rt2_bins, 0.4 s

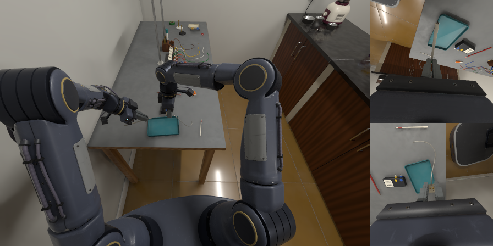R 538 -10 192, 0 4 -100, -98 20 1, 15. L 524 105 193, 13 -60 -79, 98 21 0, 4. Camera 47 -10 766, 59 -9 -80, -14 -99 0

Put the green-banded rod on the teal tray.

0 128 155 128 123 130 183 255 128 128 128 128 128 128 254
